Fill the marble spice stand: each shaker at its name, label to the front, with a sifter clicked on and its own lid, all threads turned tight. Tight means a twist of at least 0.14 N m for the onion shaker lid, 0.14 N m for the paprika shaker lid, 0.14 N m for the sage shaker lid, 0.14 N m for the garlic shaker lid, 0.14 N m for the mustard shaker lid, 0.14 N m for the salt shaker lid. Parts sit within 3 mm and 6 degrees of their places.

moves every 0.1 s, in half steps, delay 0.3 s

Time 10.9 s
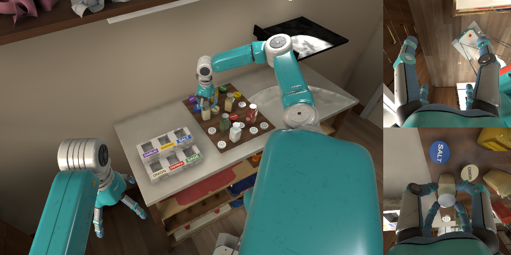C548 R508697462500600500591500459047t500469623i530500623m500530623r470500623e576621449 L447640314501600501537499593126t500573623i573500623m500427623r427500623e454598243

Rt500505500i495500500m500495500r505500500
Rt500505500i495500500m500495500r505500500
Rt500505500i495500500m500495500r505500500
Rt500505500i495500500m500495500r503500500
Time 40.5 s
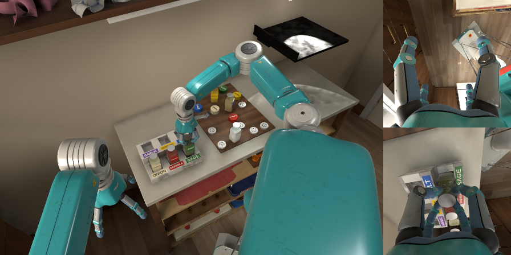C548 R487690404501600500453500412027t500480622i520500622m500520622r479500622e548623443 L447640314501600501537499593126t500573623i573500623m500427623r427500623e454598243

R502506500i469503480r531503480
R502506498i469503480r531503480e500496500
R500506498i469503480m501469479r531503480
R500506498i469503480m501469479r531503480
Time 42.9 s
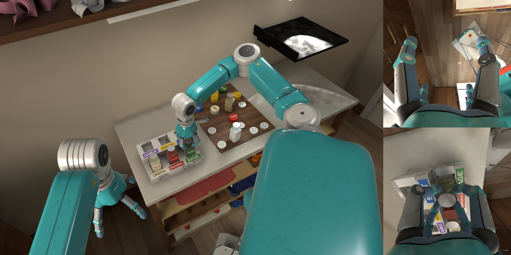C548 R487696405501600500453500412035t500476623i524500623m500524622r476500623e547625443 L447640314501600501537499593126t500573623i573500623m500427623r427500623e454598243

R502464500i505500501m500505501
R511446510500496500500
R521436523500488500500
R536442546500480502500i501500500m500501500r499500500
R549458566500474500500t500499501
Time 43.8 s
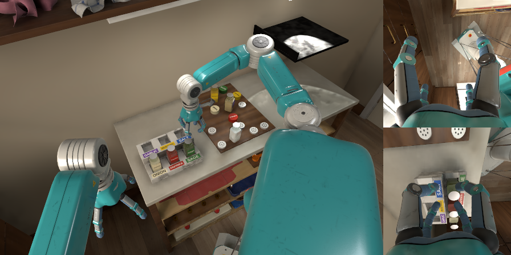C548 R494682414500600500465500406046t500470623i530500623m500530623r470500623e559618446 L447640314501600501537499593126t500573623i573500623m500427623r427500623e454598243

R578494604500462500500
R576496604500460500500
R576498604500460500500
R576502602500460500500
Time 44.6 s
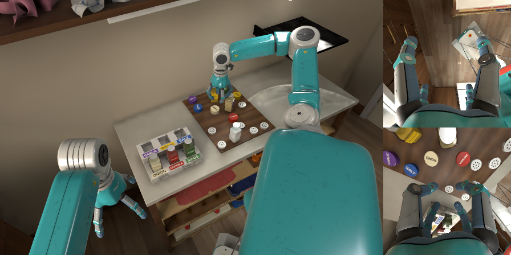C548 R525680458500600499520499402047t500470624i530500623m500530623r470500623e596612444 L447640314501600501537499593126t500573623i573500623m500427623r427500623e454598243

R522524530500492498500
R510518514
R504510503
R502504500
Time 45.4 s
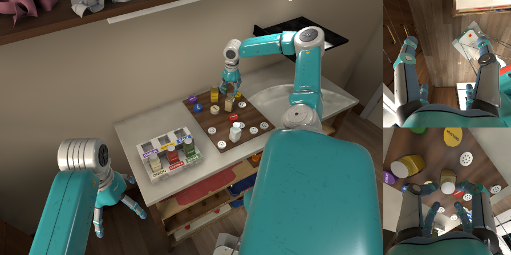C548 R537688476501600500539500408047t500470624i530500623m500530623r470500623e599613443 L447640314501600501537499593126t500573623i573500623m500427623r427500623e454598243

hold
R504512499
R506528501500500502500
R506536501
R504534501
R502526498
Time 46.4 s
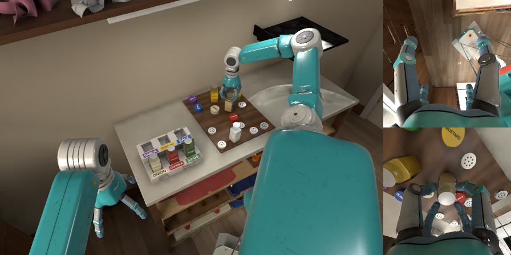C548 R538697476500600500539500408047t500470624i530500623m500530623r470500623e598614444 L447640314501600501537499593126t500573623i573500623m500427623r427500623e454598243

Rt500505500i495500500m500496500r503500500
Rt500506500r504500500
Rt500506500i495500500m500495500
Rt500506500i494500500m500495500r504500500
Rt500506500i495500500m500495500r504500500
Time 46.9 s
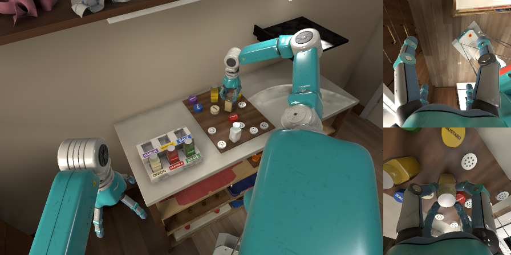C548 R538698476500600500539500408043t500472624i528500623m500529623r471500623e598615444 L447640314501600501537499593126t500573623i573500623m500427623r427500623e454598243

Rt500506499i495500499m500495500r504500500
Rt500500499i494500499m500495500r504500500
Ri499500500m500500499r504500500
Rt500507497i493500497m500492497r507500498
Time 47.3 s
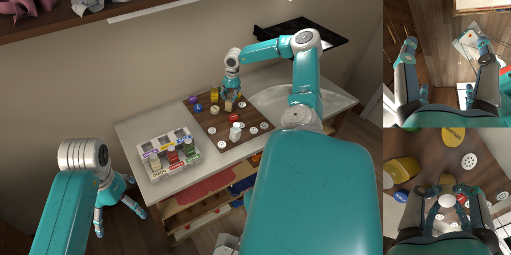C548 R538698476500600500539500408031t500479624i522500623m500523623r476500623e598615444 L447640314501600501537499593126t500573623i573500623m500427623r427500623e454598243

Rt500517493i481500490m500481490r518500491
Rt500521491i474500486m500475487r524500487
Rt500519491i475500486m500474486r524500487
Ri475500486r524500487
Rt500519490m500474486
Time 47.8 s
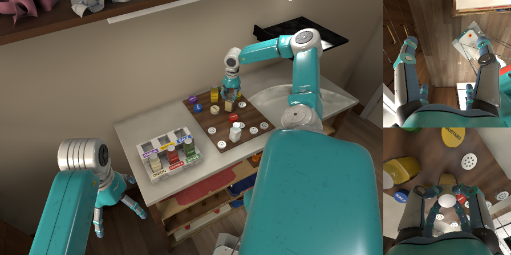C548 R538698476500600500539500408028t500480623i520500623m500522623r478500623e598615444 L447640314501600501537499593126t500573623i573500623m500427623r427500623e454598243

Ri474500485m500473485r525500486
R500494498t500520489i473500484r526500485
R498480498t500521489m500472484
R495464495t500521488i472500483r527500484
R478450483502502500500m500471483
R458444468500504500500t500523487i470500481m500469481r529500482
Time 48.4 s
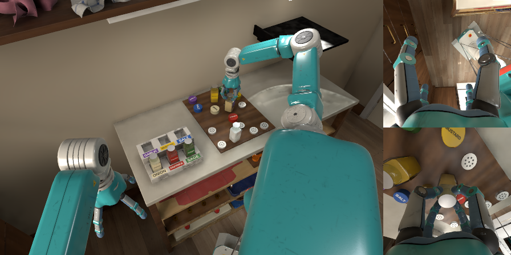C548 R538697476500600500539500408028t500480623i520500622m500522622r478500622e598614444 L447640314501600501537499593126t500573623i573500623m500427623r427500623e454598243

R434450452500510500500t500524486i468500479m500467479r531500480
R418460439500516500500e452504513
R407468432500520500500
R402470427500520500500
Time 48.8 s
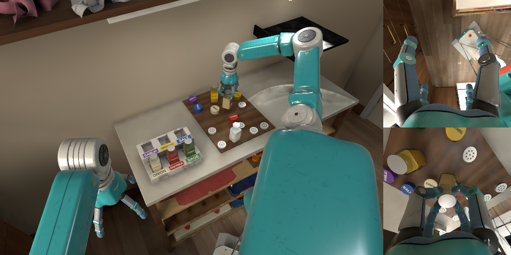C548 R534688473500600500537500407027t500481623i520500622m500522622r479500622e598613444 L447640314500600501537499593126t500573623i573500623m500427623r427500623e454598243

R402476427500522500500
R400474427500522500500
R400476427500522500500
R398476424500522502500e402502492
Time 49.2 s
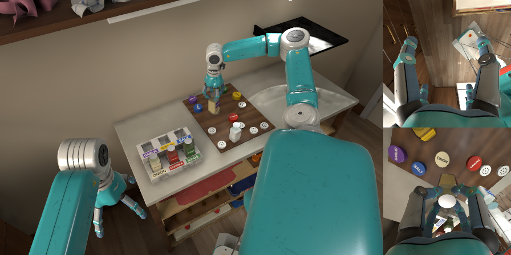C548 R511681456500600500523500403027t500481623i520500622m500521622r479500622e581616448 L447640314500600501537499593126t500573623i573500623m500427623r427500623e454598243

R398478424500522502500
R400478427502522500500
R400480427502522500500
R400482425500522502500
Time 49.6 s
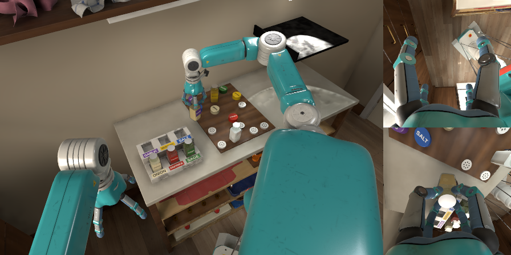C548 R492677442500600500509500400027t500481623i520500622m500521622r479500622e565617447 L447640314500600501537499593126t500573623i573500623m500427623r427500623e454598243

R400486425500520502500
R402490427500520502500
R409494432500520500500
R420500440500516500500
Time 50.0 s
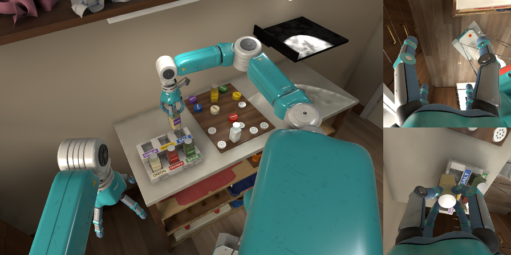C548 R468673424500600500490500400027t500481623i520500622m500521622r479500622e537618437 L447640314500600501537499593126t500573623i573500623m500427623r427500623e454598243

R436510452502510502500
R453518463502506502500
R471516478
R487512490
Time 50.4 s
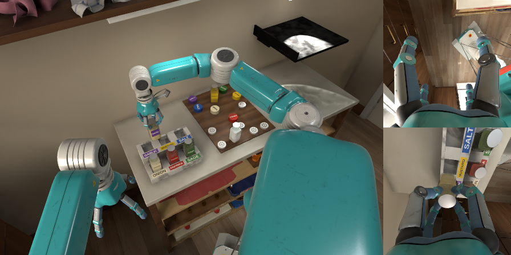C548 R449674410501600500478500403027t500481623i520500622m500521622r479500622e519620423 L447640314501600501537499593126t500573623i573500623m500427623r427500623e454598243

R498508498
hold
R500498498
hold
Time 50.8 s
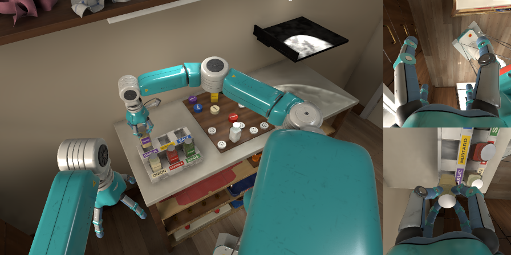C548 R443678406500600500476500403027t500481623i520500622m500521622r479500622e515622419 L447640314501600501537499593126t500573623i573500623m500427623r427500623e454598243

hold
hold
hold
R504498501
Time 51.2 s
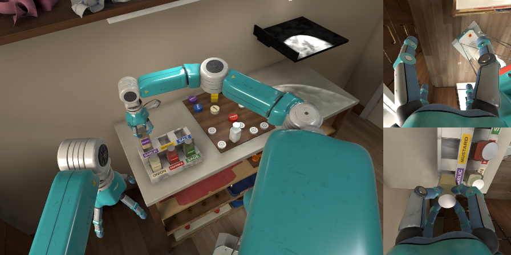C548 R443678406500600500476500403027t500481623i520500622m500521622r479500622e515623419 L447640314501600501537499593126t500573623i573500623m500427623r427500623e454598243

R506500501500496500500
R506504499500494500500
R504506499
R502506498
R500504500
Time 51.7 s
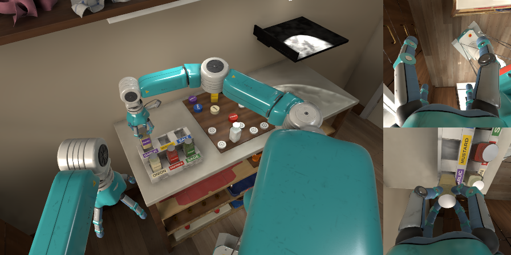C548 R443679406500600500478500403027t500481623i520500622m500521622r479500622e515623419 L447640314501600501537499593126t500573623i573500623m500427623r427500623e454598243

R500506498
R502506498
R502506498
R502506500
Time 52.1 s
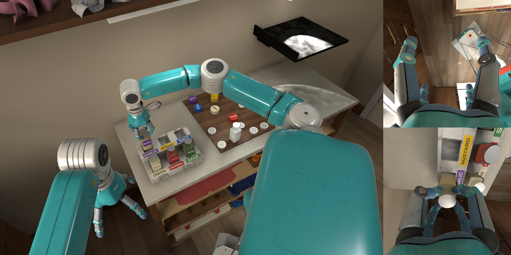C548 R443681406500600500479500402027t500481623i520500622m500521622r479500622e515624420 L447640314501600501537499593126t500573623i573500623m500427623r427500623e454598243

R502506500
R502506498
R502506498
R502506498
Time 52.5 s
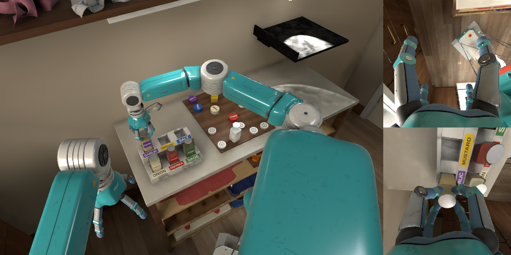C548 R443683406500600500479500402027t500481623i520500622m500521622r479500622e515625420 L447640314501600501537499593126t500573623i573500623m500427623r427500623e454598243

R502506500
R502506500
R500504500
R500504498
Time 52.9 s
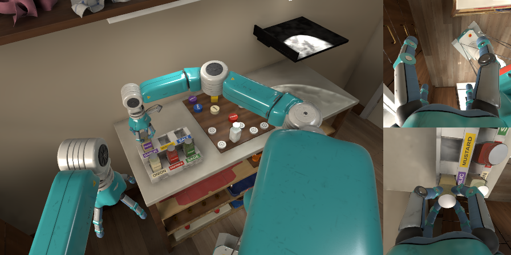C548 R444686406500600500479500402027t500481623i520500622m500521622r479500622e515626420 L447640314501600501537499593126t500573623i573500623m500427623r427500623e454598243

R502504498m501468480r531500479
hold
R502496500
hold
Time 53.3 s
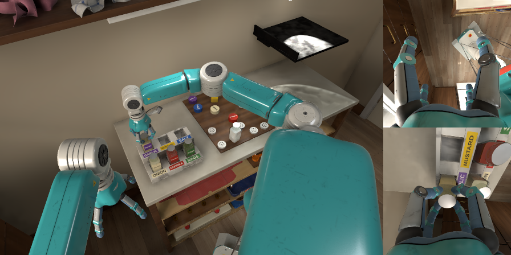C548 R443687406500600500479500402027t500481623i520500622m500521622r479500622e515627420 L447640314501600501537499593126t500573623i573500623m500427623r427500623e454598243

hold
hold
hold
hold
Rt500523487i470500481m501469482r530500481
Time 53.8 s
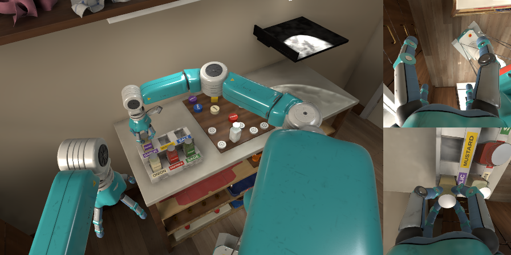C548 R443687406500600500479500402030t500479623i521500623m500523623r477500623e515627420 L447640314501600501537499593126t500573623i573500623m500427623r427500623e454598243

Rt500512495i484500493m500484493r516500493
Rt500499500i500500501m500500501r500500501
R502498498t500498500i501500500m500501500r499500500
Rt500497500i502500500m500502500r498500500
Ri502500499m500502499r498500499
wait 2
Rm500499500r501500500
R502486500t500494499i506500500m500504500r496500500
R502472500t500496500i503500501m500502501r499500501
